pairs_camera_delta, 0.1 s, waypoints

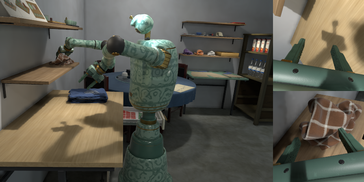R -656 -321 1843, -58 36 73, 75 -12 66, 88. L -330 -43 1315, -74 66 10, 61 60 51, 61. Base. Camera 1397, 5 -96 -26

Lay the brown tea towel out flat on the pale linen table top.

R: position x=-21 y=+12 z=+27 rotation rx=+0.6 ry=-1.5 rz=+0.4 | L: position x=+0 y=+1 z=+1 | base forward=+0 left=+0 turn_left=+0.0
